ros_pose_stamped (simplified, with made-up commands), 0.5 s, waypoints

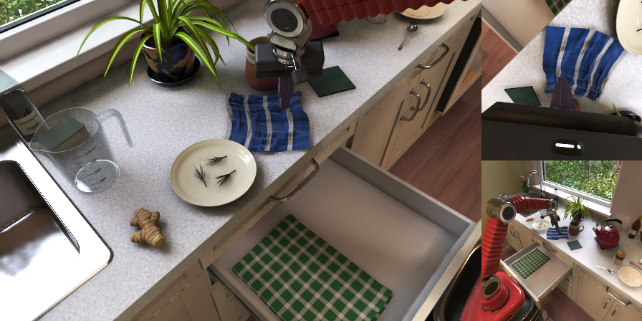R 681 39 339, 19 -19 -96, 74 67 1, 0. Camera 292 552 882, 48 -44 -76, -73 -68 -7
pose: {position: {x: 0.6808, y: 0.0393, z: 0.3395}, orientation: {x: 0.402, y: 0.906, z: -0.050, w: 0.125}}
gripper: {position: 0.0000}

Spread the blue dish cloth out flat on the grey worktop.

pose: {position: {x: 0.6914, y: 0.0226, z: 0.3168}, orientation: {x: 0.423, y: 0.905, z: -0.017, w: 0.033}}
gripper: {position: 0.0002}
